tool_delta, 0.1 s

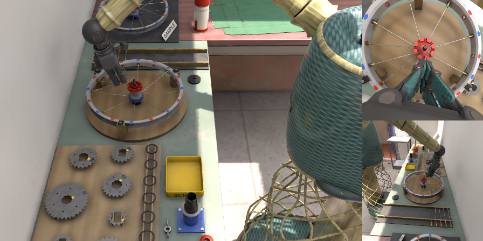R -234 981 1169, 24 97 6, 23 0 -97, 1. Base. Camera 1130, 0 72 70, 100 0 0

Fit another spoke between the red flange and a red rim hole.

R491510521502500491499 B500500500
